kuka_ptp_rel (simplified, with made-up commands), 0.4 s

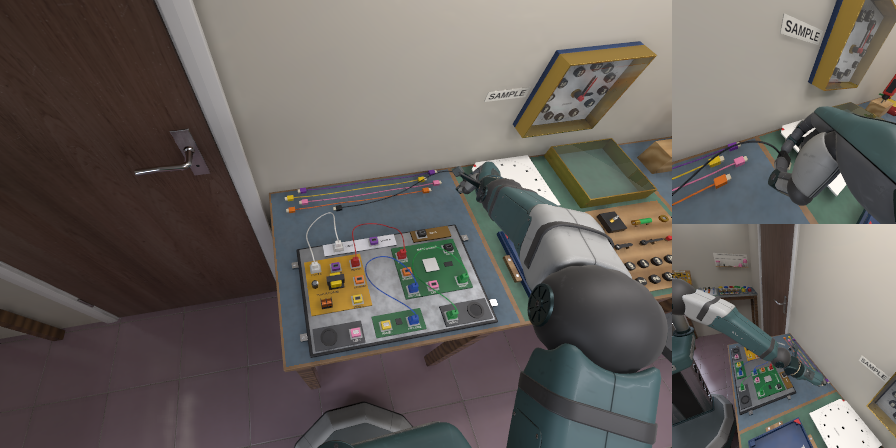R joints -61 57 73 1 38, 402 689 78, -18 44 -88, 85 52 9, 3, tips 18 34 106, 18 59 108, 6 45 61. Torso joints 640. Base. Head 77 58. Camera -45 240 742, 11 51 -85, 98 -22 0

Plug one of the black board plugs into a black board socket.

PTP_REL {A1 -0.75, A2 -3.76, A3 10.16, A4 -8.37, A5 17.74}
GRIP(0.0)
SET_thumb({thumb_x 0.9, thumb_y 1.2, thumb_z 0.1})
SET_index({index_x 0.3, index_y -1.0, index_z -0.7})
